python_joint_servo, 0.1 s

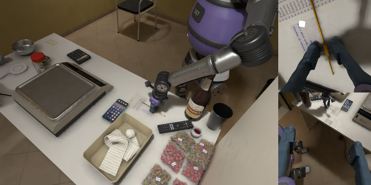R joints 75 46 -42 131 -79 76 20, 355 -74 1249, 15 73 -66, 92 -35 -18, 100. L joints 79 55 -123 81 -87 42 -22, 480 407 776, 7 -8 -99, -74 -67 0, 20. Torso joints 314. Camera 662 895 1483, -13 -64 -75, -99 17 3
right.servo_j([1.305, 0.795, -0.741, 2.280, -1.373, 1.327, 0.346])
right.gripper.move(0.100)
left.servo_j([1.370, 0.955, -2.140, 1.413, -1.524, 0.725, -0.375])
left.gripper.move(0.020)
torso.move(0.314)

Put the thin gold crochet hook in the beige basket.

left.servo_j([1.368, 0.953, -2.140, 1.410, -1.523, 0.724, -0.377])
